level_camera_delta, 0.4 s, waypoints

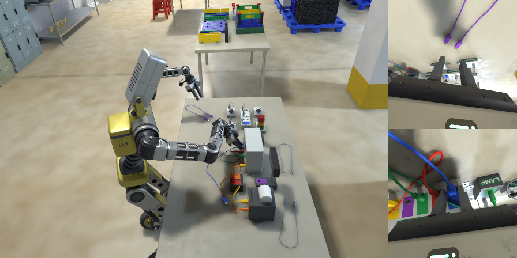R 206 1158 1337, 62 78 -4, 7 0 100, 26. L -32 1045 1747, 39 90 -21, 54 -4 84, 34. Base. Camera 1208, -4 60 80, 100 7 0

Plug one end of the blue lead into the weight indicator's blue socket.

R492488498500500500501 L560555505484520487500 B500500500
